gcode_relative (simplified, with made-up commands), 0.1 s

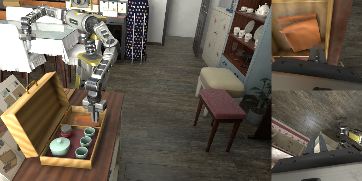R 352 -330 182, 10 0 -100, -100 0 -10, 16. L 368 648 64, 0 -1 -100, -50 87 -1, 8. Base. Camera 828 1392 726, -62 -62 -48, -73 68 6

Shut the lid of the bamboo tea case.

T2 G91 G1 X3.4 Y-11.4 Z18.4 A0.1 B-0.1 C3.8 S31.6
